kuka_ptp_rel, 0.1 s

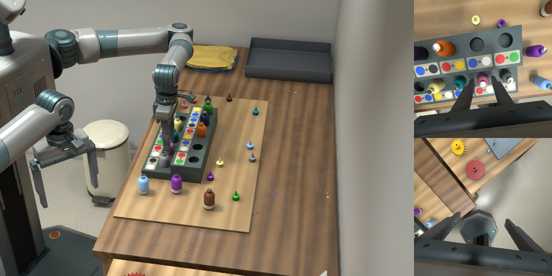R joints 104 56 -80 129 -70 102 -71, 440 -265 248, 0 0 -100, -54 -84 0, 128. L joints 80 52 -79 130 86 -96 91, 467 240 82, 0 0 -100, 24 -97 0, 48. Torso joints 641. Base. Camera 1209 -1159 1211, -32 75 -57, 92 40 0

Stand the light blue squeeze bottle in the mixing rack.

R: PTP_REL {A1 0.05, A2 -0.01, A3 0.02, A4 -0.07, A5 0.06, A6 0.05, A7 -0.04}
L: PTP_REL {A1 1.39, A2 -1.55, A3 -0.13, A4 -0.15, A5 1.25, A6 -0.34, A7 1.62}
L: GRIP(50.6)
